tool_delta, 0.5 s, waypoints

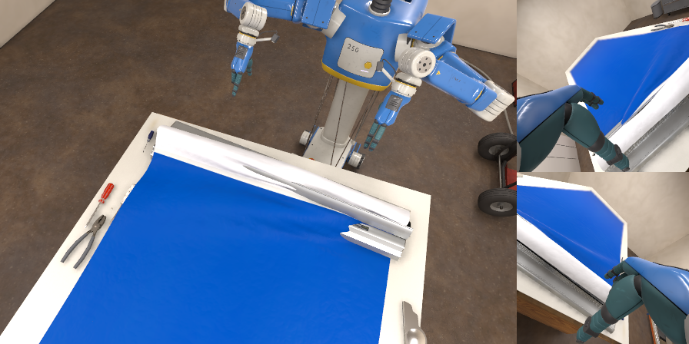R -27 866 901, 0 100 0, -46 0 -89, 72, tips 15 -12 123, 16 105 124, 6 44 74. L 381 796 634, 0 100 0, 46 0 89, 96, tips 15 12 123, 23 -106 124, 6 -106 125. Base. Camera 1161, 3 85 52, 100 -4 0

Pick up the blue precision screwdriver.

R498500501500500500499t500500500i500500500m500500500 L502500500500500500500i500500500m500500500 B500440517
